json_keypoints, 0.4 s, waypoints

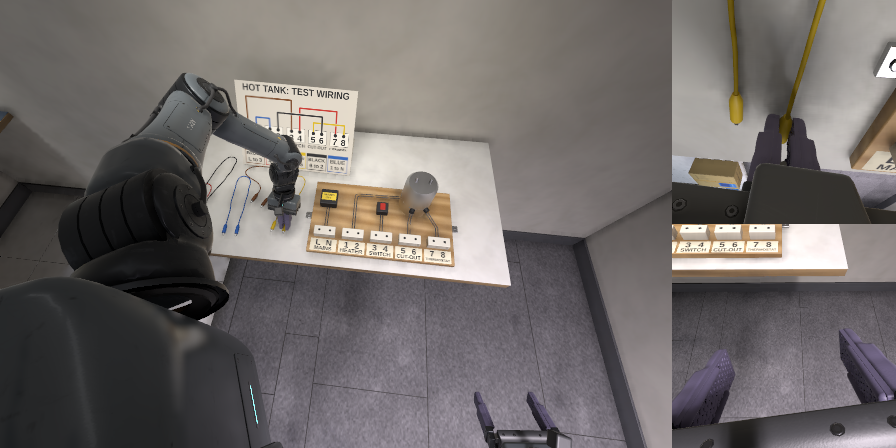R 494 -102 1062, 33 68 -65, 94 -32 14, 94. L 165 547 870, -20 -30 -93, 84 -55 0, 10. Base. Head 71 63. Camera 181 59 1769, 15 43 -89, 95 -33 0
{"right": {"points": [454.4, -184.0, 1139.8, 440.6, -83.9, 1053.6, 547.4, -120.4, 1069.4]}, "left": {"points": [188.7, 583.0, 981.9, 177.2, 538.6, 870.0, 152.0, 555.2, 870.1]}, "base": [0.0, 0.0, 0.000], "head": [1.238, 1.099]}

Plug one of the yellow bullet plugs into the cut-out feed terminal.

{"right": {"points": [454.5, -183.2, 1139.8, 440.7, -82.9, 1053.7, 547.5, -119.4, 1069.5]}, "left": {"points": [215.2, 553.7, 1060.3, 207.2, 522.0, 944.4, 190.0, 532.3, 944.5]}, "base": [-0.1, -0.1, 0.000], "head": [1.236, 1.099]}
